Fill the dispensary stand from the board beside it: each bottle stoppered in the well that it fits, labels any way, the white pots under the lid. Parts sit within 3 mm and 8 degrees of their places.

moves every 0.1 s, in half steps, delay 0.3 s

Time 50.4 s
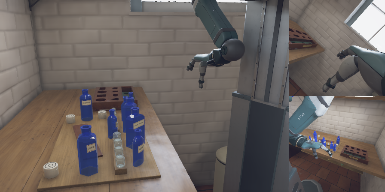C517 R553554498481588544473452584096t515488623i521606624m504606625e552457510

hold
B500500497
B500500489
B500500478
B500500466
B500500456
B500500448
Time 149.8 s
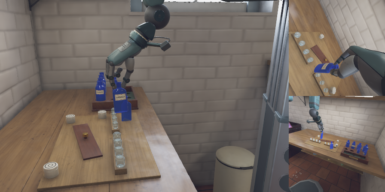C517 R478546431490597521409500458006t515532625i515561626m507544572e500406435

R482490563487534498500
R484490562487534498500
R485492563486534499500
R487492562487536501500
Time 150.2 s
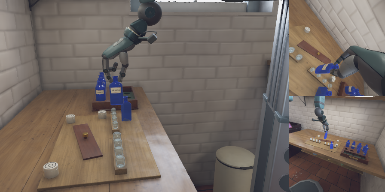C517 R474544444498599513401500484006t515532625i515561626m507544572e500403446

R488492561487534501500
R490492560487534501500
R490494560486536504500
R490494560487536506500
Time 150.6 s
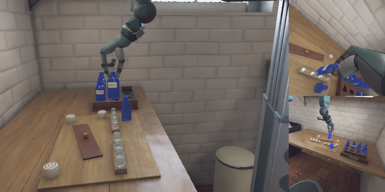C517 R470542457500600503401500510006t515532625i515561626m507544572e502401456

R493494561487534506500
R493494561487534506500
R494496560486534508500
R499496559487534510500
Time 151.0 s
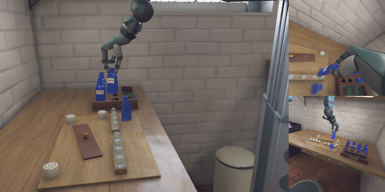C517 R468541469497600492407500536006t515532625i515561626m507544572e504401465

R499496559487534510500
R501498558487534510500
R503500559487534513500
R503500559488534515500
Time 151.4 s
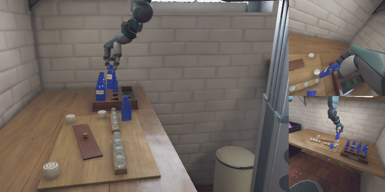C517 R466540481488598484419500559005t515532625i515561626m507544572e506401473

R504500561488532515500
R506500560491532515500
R507500561490532518500
R508502563491532520500
